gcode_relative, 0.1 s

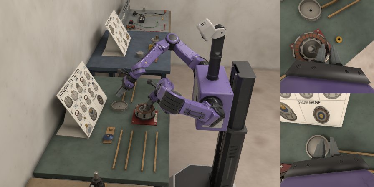R 601 -131 71, 60 14 -79, 24 -97 0, 19. L 388 -27 86, 39 -43 -81, -70 -71 4, 18. Base. Camera 332 1481 1065, 7 -85 -52, -100 -8 1

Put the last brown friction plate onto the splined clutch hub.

T2 G91 G1 X0.1 Y0.0 Z-1.1 A0.0 B0.0 C0.0 S8.7
